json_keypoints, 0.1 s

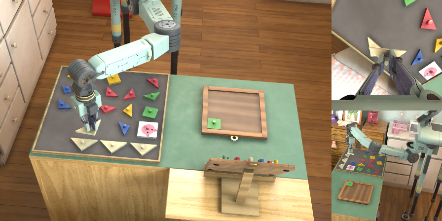R 820 -109 827, 0 0 -100, -69 72 0, 10. Base. Camera 1782 208 2022, -66 -4 -75, -9 100 3
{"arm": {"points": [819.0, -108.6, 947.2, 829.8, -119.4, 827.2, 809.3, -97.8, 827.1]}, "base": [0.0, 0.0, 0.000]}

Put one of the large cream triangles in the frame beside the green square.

{"arm": {"points": [806.0, -44.2, 947.4, 814.4, -48.6, 827.4, 796.8, -38.9, 827.5]}, "base": [-0.1, 0.2, 0.000]}
